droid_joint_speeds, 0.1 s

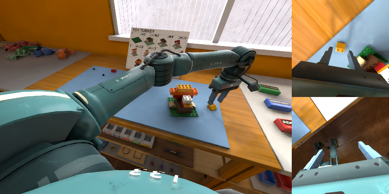R joints -9 130 33 103 -47 98 -149, 359 -319 300, 0 0 -100, 0 -100 0, 110. L joints 91 0 -88 42 -91 92 -82, 596 25 59, 0 0 -100, -83 56 0, 48. Torso joints 259. Base. Head 38 41. Camera 96 52 415, 59 46 -66, 61 -79 0

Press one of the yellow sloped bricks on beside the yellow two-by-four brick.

[0.00, 0.00, 0.00, 0.00, 0.00, 0.00, 0.00, 0.00, 0.00, 0.00, 0.00, 0.00, 0.00, 0.00, 0.00, 0.56, 0.000, 0.000, 0.000, 0.00, 0.00, 0.00]
